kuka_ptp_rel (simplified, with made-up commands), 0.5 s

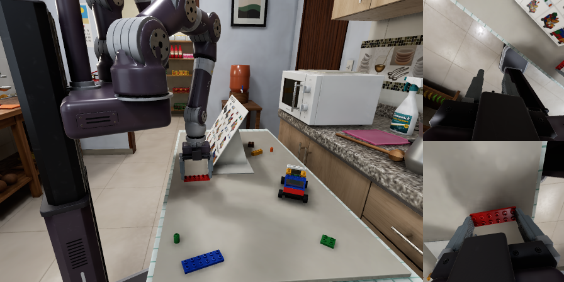R joints -34 57 28 116 0 -22 146, 251 -59 862, 1 1 -100, -93 37 0, 89. L joints 40 -5 33 119 0 33 -41, 265 363 1138, 0 0 -100, -2 -100 0, 40. Torso joints 865. Base. Camera -66 -721 1262, 47 81 -34, 87 -49 1

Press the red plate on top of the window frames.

R: PTP_REL {A1 20.60, A2 -6.94, A3 -5.96, A4 -0.71, A5 -0.82, A6 13.53, A7 -38.40}
R: GRIP(79.9)
L: PTP_REL {A1 0.24, A2 0.01, A3 0.01, A4 0.00, A5 0.09, A6 -0.02, A7 -0.31}
